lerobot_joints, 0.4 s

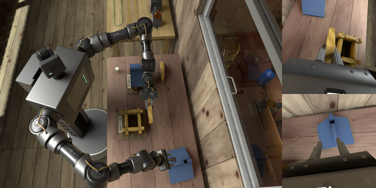R joints 97 26 -116 75 -36 -1 -66, 741 -179 152, 50 29 -81, 50 -87 -1, 47. L joints 103 38 -116 116 -31 -5 -82, 532 100 185, 25 -58 -78, -92 -39 -1, 22. Torso joints 762. Base. Camera 617 -417 1428, -12 43 -90, 96 29 1
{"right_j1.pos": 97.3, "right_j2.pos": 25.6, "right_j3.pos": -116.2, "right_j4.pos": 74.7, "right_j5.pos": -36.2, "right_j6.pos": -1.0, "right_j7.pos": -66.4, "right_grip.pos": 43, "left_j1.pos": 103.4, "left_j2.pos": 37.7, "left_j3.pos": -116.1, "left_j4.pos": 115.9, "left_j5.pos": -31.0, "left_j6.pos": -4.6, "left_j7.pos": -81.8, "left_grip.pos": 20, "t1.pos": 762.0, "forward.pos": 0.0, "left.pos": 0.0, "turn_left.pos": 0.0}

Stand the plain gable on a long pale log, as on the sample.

{"right_j1.pos": 93.9, "right_j2.pos": 20.9, "right_j3.pos": -117.4, "right_j4.pos": 60.6, "right_j5.pos": -33.4, "right_j6.pos": 6.1, "right_j7.pos": -71.5, "right_grip.pos": 43, "left_j1.pos": 102.0, "left_j2.pos": 29.9, "left_j3.pos": -114.6, "left_j4.pos": 122.1, "left_j5.pos": -31.4, "left_j6.pos": -13.7, "left_j7.pos": -73.4, "left_grip.pos": 0, "t1.pos": 761.7, "forward.pos": 0.0, "left.pos": 0.0, "turn_left.pos": 0.0}
